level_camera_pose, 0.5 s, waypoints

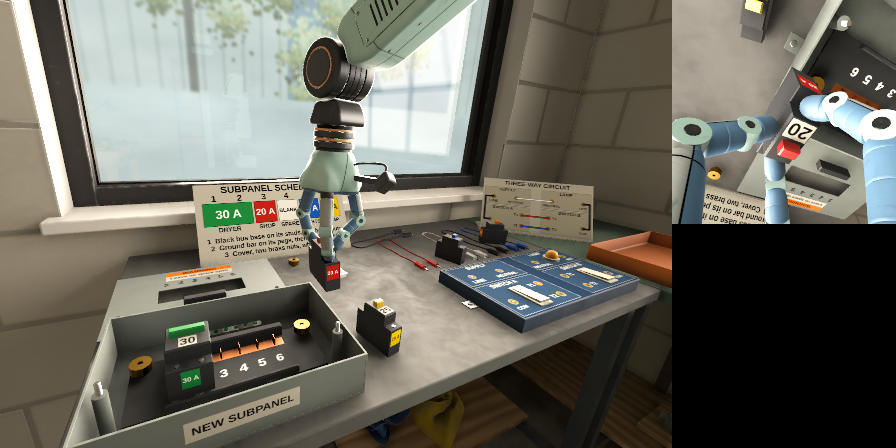R -6 180 455, -3 100 -1, -92 -3 -40, 32, tips 0 -14 140, 28 6 144, -28 7 144. Base. Camera 330, 1 30 95, 100 -5 0
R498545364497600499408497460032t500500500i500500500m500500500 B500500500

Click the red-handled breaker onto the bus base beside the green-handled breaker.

R473543339493600496410492458017i476496490m524495490
